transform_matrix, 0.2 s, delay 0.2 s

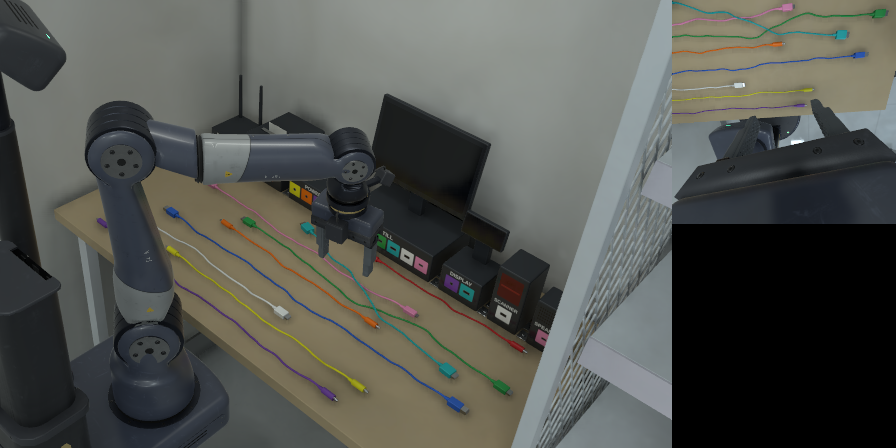R 336 -191 1059, 10 2 -99, 20 -98 0, 76. Base. Camera -528 -834 1969, 62 48 -61, 66 -75 8
matrix: 0.975 0.200 0.102 0.336 0.199 -0.980 0.018 -0.191 0.104 0.003 -0.995 1.059; gripper: 0.076
base: 0.000 0.000 0.000

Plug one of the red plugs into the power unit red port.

matrix: 0.849 0.472 0.237 0.450 0.456 -0.881 0.125 -0.145 0.268 0.002 -0.963 1.011; gripper: 0.033
